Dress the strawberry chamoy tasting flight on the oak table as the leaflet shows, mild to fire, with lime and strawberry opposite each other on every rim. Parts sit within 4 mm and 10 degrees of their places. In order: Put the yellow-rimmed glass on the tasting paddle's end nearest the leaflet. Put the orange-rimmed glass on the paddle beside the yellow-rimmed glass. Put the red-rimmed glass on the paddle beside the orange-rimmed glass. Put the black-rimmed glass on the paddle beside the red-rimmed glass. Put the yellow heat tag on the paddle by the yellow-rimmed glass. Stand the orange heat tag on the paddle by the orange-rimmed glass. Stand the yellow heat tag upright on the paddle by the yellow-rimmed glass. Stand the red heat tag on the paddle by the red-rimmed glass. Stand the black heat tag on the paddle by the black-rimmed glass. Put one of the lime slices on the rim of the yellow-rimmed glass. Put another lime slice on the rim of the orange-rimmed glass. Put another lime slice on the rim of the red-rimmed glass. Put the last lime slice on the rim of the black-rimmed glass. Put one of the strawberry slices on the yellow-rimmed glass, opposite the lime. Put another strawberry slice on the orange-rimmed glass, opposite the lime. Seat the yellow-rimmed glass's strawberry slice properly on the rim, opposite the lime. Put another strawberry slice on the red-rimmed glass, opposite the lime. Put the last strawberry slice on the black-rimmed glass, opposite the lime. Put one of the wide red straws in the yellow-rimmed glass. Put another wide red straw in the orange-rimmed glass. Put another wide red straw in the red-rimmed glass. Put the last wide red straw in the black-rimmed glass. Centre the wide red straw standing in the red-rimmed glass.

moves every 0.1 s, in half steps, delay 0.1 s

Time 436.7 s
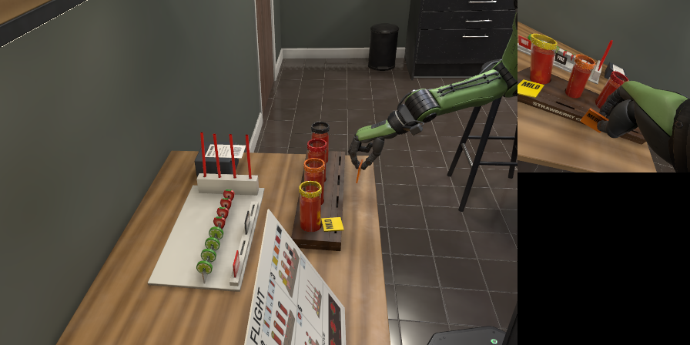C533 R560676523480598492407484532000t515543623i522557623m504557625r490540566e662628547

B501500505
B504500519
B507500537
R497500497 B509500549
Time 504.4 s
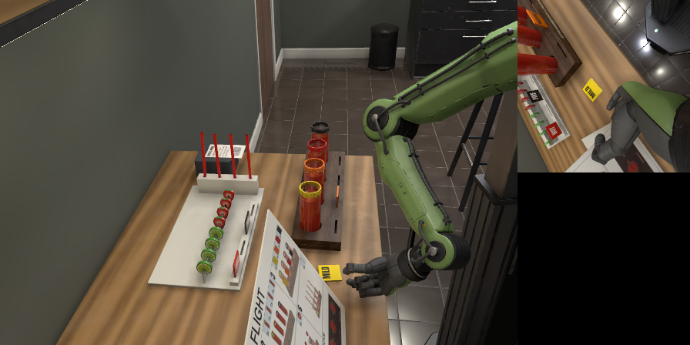C533 R533682424402519507520591536033t515514609i515579609m506544575r490540566e561615468

R503494471463514504500
R503494471463514504500
R503496468463512501500
R503498468462512500500
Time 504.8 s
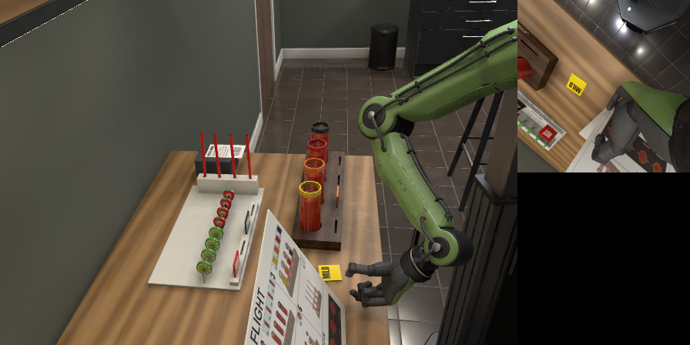C533 R534681418402518512520598509033t515514609i515579609m506544575r490540566e558613466

R502500466461512497500
R502502466463512495500
R504504464464510494500
R504506464464510491500
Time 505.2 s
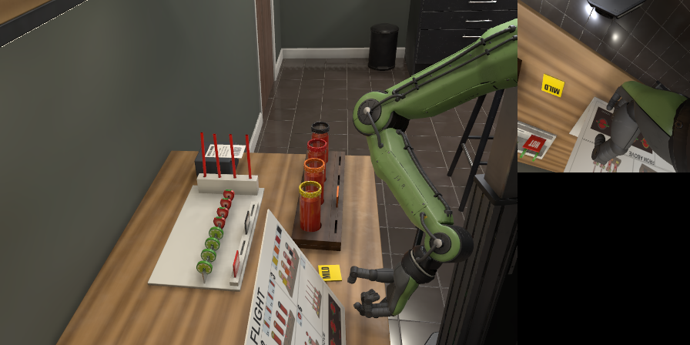C533 R534682411404525515521595477033t515514609i515579609m506544575r490540566e554609464

R502506463465510489500
R502508463465508486500
R503510461466508485500
R506512461466508482500
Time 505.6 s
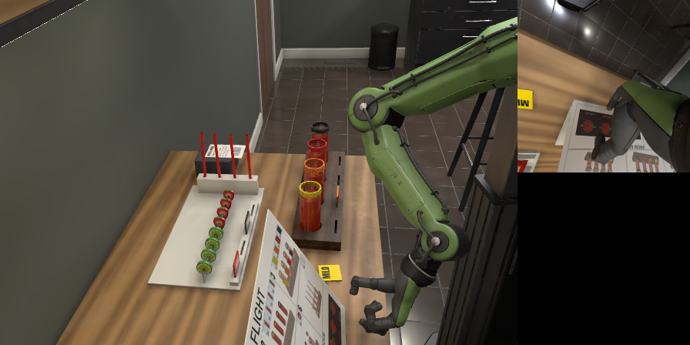C533 R535683404407534514525586455033t515514609i515579609m506544575r490540566e551606463

R506512458467508481500
R506512461468506479500
R507514459469506477500
R509514461471506476500
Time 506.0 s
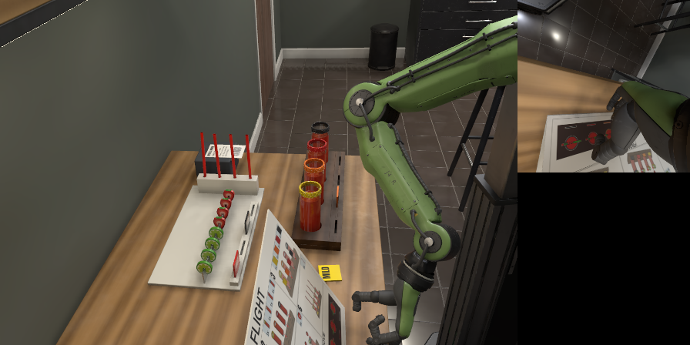C533 R536686395414549510532569435033t515514609i515579609m506544575r490540566e549603461

R510512459472506474500
R512510460473504473500
R513510462474504471500
R513508462476506473500
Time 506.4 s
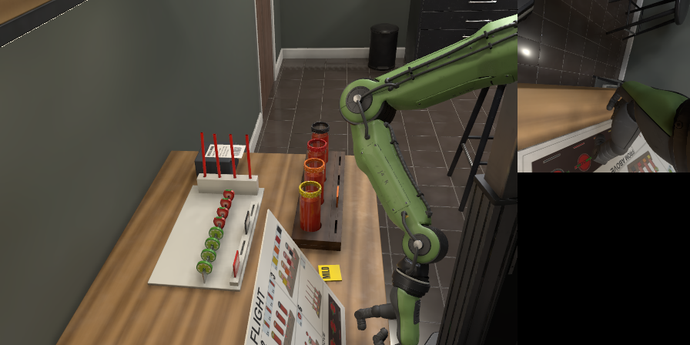C533 R539690387424565501540548422033t515514609i515579609m506544575r490540566e546600459

R515508460477506471500
R516506459477506471500
R517502460477506471500
R519500461479506469500
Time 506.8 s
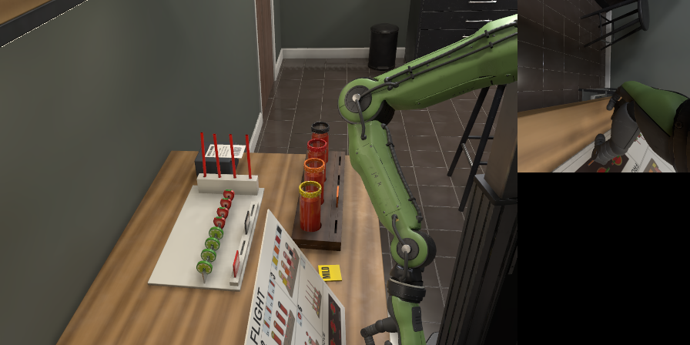C533 R543692378441580491544523413033t515514609i515579609m506544575r490540566e546600457

R519498461480504471500
R518498466482504475500
R512498479488502483500
hold
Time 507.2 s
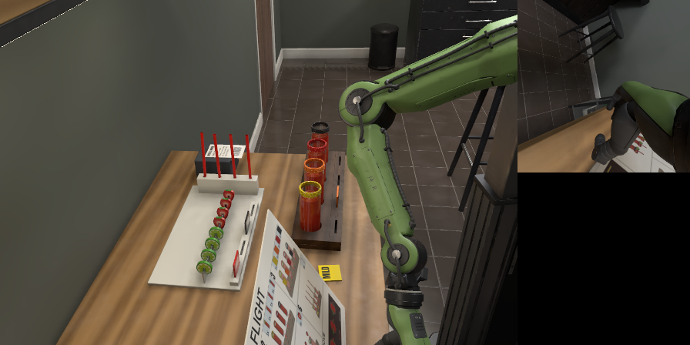C533 R547692370457588482543502410033t515514609i515579609m506544575r490540566e546602456

hold
hold
R504498493497502495500
R507496485493502489500
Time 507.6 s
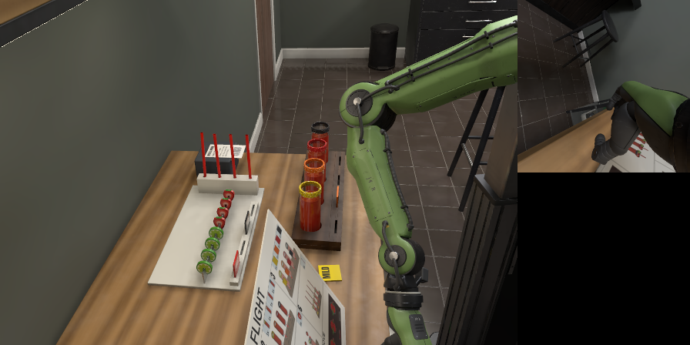C533 R547692369459589480543500410033t515514609i515579609m506544575r490540566e546601456

R507498488495502491500
hold
hold
hold
B496500497
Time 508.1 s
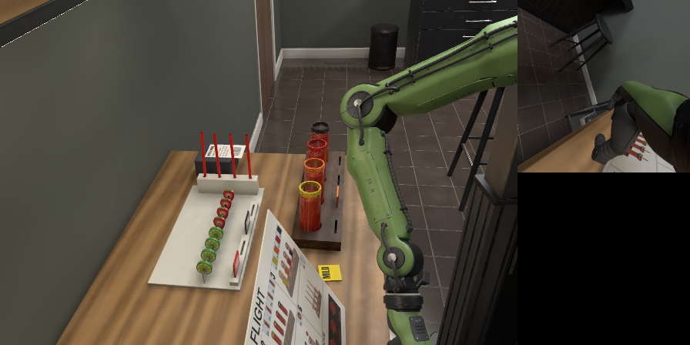C533 R549692367463590478542495409033t515514609i515579609m506544575r490540566e546602455

B486500488
B471501475
R498498509 B457501462
B446502454
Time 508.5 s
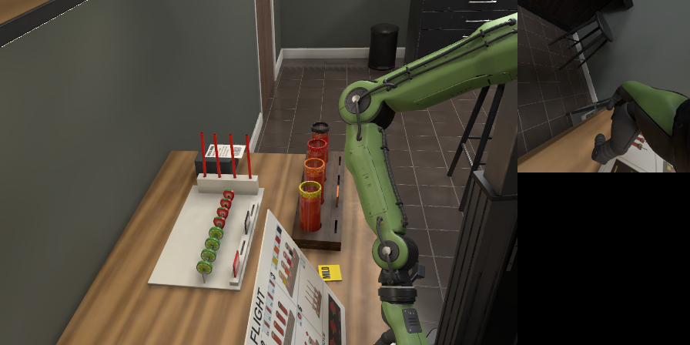C533 R546692375462590480539496408033t515514609i515579609m506544575r490540566e546602465

B440503449
B439503447
B443503451
B451502459
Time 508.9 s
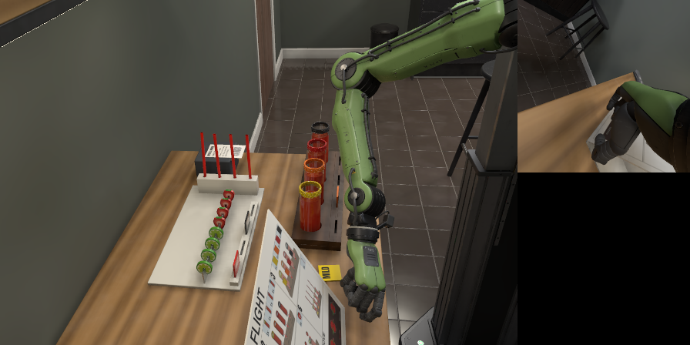C533 R536692418460590485525495403033t515514609i515579609m506544575r490540566e549602504

R500500496 B462501469
B476501481
hold
R500502491
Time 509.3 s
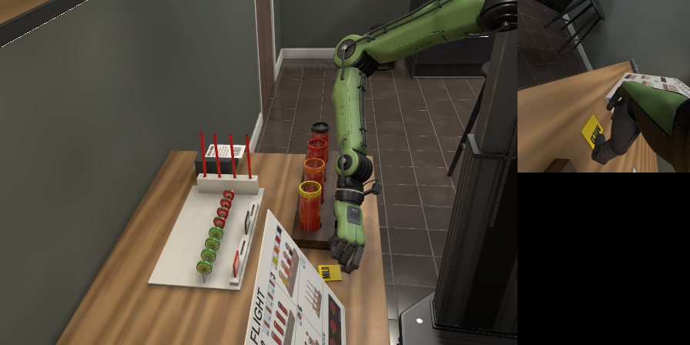C533 R533691447459590488516495401033t515514609i515579609m506544575r490540566e554602531

hold
hold
hold
hold
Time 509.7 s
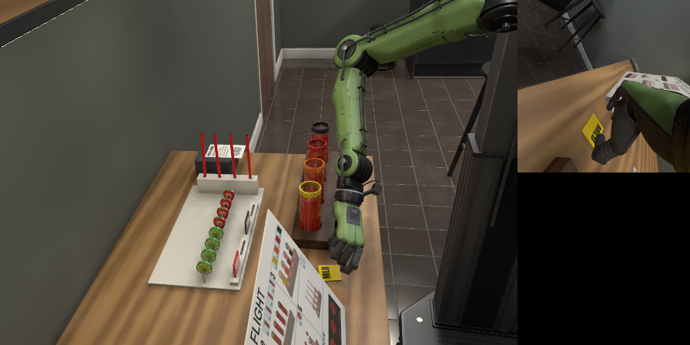C533 R532692446458590489516495401033t515514609i515579609m506544575r490540566e554602531

hold
hold
R501500498
hold
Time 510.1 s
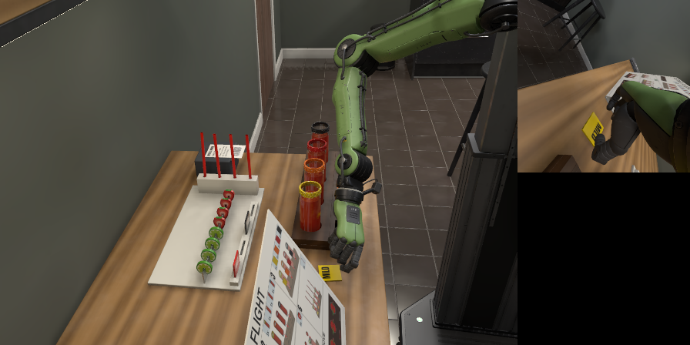C533 R532692446458590489516495401033t515514609i515579609m506544575r490540566e554602531

hold
R492502499501506503500
R481506494502514505500
R474508491505520509500
